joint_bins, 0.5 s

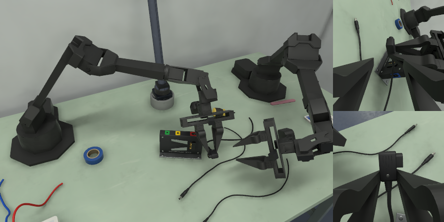R joints 68 39 61 -38 72 -90, 386 6 111, 61 -6 -79, -20 -98 -7, 18. L joints 28 47 57 64 90 136, 439 59 135, -52 -74 -43, -62 -2 79, 36. Camera 778 -288 646, -71 28 -64, 36 93 1

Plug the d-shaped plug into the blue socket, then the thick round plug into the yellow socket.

129 124 134 120 111 104 30 128 129 142 145 115 143 139
